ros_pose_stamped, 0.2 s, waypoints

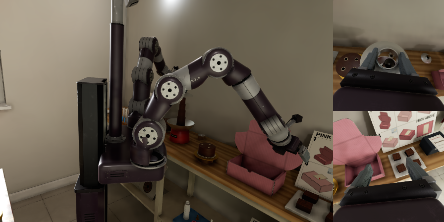R 615 -232 244, 76 26 -60, 33 -94 0, 94. L 387 531 379, 76 32 -57, 39 -92 1, 59. Base. Camera -36 -832 543, 22 95 -23, 98 -21 7
right_pose: {position: {x: 0.6147, y: -0.2322, z: 0.2445}, orientation: {x: -0.881, y: -0.149, z: -0.443, w: 0.074}}
right_gripper: {position: 0.0940}
left_pose: {position: {x: 0.3868, y: 0.5314, z: 0.3788}, orientation: {x: -0.867, y: -0.177, z: -0.457, w: 0.089}}
left_gripper: {position: 0.0586}
base: {forward: 0.0000, left: 0.0000, turn_left: 0.000}

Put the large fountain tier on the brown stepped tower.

right_pose: {position: {x: 0.6149, y: -0.2322, z: 0.2443}, orientation: {x: -0.881, y: -0.149, z: -0.443, w: 0.074}}
left_pose: {position: {x: 0.3891, y: 0.5246, z: 0.3771}, orientation: {x: -0.867, y: -0.177, z: -0.457, w: 0.089}}
left_gripper: {position: 0.0486}
base: {forward: 0.0000, left: -0.0001, turn_left: 0.000}
